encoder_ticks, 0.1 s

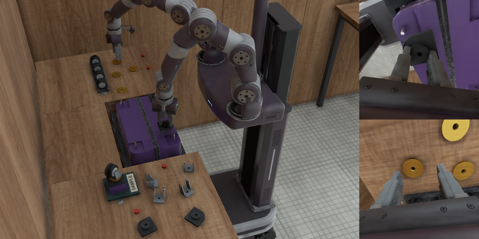R joints 45 58 5 67 0 50 -47, 426 -561 59, 0 0 -100, -3 100 0, 62. L joints -21 11 32 114 14 25 -111, 334 58 98, -4 -9 -99, 88 -48 1, 31. Torso joints 702. Base. Camera 643 1355 1273, -20 -72 -66, -96 28 -1
2565,2707,2109,2807,2048,2617,1508,62,1809,2170,2414,3340,2211,2329,785,31,702,0,0,2048

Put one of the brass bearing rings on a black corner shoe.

2574,2747,2093,2757,2046,2637,1517,62,1810,2170,2414,3339,2214,2330,781,22,702,0,0,2048
